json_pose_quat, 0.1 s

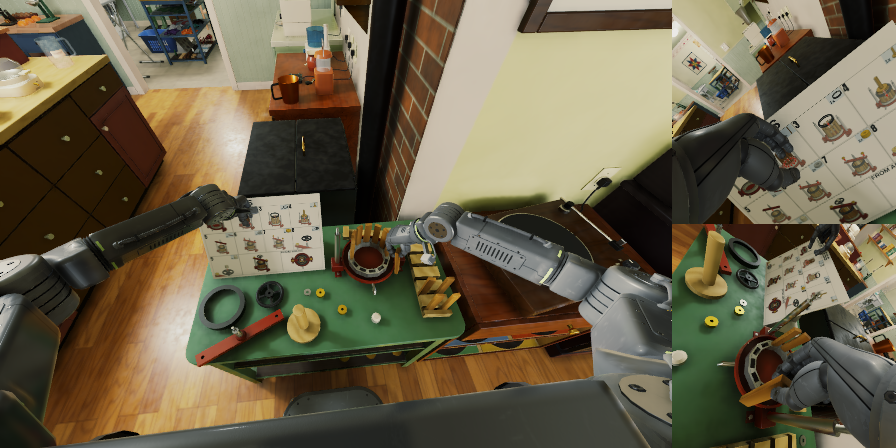R 478 -220 185, -2 -16 -99, 57 81 -14, 5, tips 12 29 104, 20 46 106, 5 47 105, -8 34 48, -18 34 44. L 612 208 227, 1 -5 -100, -100 -6 -1, 20, tips 12 -23 105, 20 -55 106, 5 -56 105, -8 -33 56, -18 -33 50. Base. Head -6 52. Camera 130 -8 787, 62 -6 -78, -10 -99 0
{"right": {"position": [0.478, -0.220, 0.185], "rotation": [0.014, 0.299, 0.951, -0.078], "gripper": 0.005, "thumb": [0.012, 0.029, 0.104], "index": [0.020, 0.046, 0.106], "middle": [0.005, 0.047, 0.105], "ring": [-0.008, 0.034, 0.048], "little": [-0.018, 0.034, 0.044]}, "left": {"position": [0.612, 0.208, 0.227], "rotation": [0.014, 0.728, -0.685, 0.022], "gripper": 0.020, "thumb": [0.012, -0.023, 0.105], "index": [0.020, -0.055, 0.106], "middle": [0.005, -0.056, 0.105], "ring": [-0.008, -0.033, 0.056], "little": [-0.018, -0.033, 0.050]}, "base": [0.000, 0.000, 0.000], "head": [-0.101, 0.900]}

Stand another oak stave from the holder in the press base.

{"right": {"position": [0.481, -0.196, 0.187], "rotation": [0.024, 0.193, 0.977, -0.089], "gripper": 0.000, "thumb": [0.014, 0.041, 0.101], "index": [0.018, 0.039, 0.103], "middle": [0.004, 0.041, 0.103], "ring": [-0.009, 0.034, 0.048], "little": [-0.017, 0.034, 0.043]}, "left": {"thumb": [0.013, -0.023, 0.105], "index": [0.020, -0.054, 0.106], "little": [-0.017, -0.033, 0.050]}}
